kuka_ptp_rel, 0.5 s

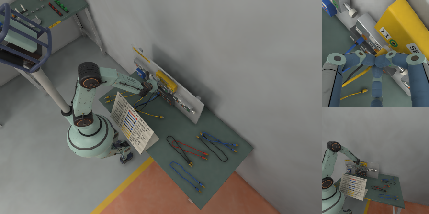R joints 26 15 122 81 34 -27, 508 -109 1058, 62 27 -73, 38 -92 -2, 1, tips 0 -7 134, 6 4 130, -7 8 135. Torso joints 304. Base. Camera 21 -705 2278, 28 32 -90, 72 -70 -2

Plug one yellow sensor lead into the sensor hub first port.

PTP_REL {A1 -0.10, A2 0.48, A3 -1.09, A4 -2.11, A5 -0.15, A6 3.42}
GRIP(0.0)
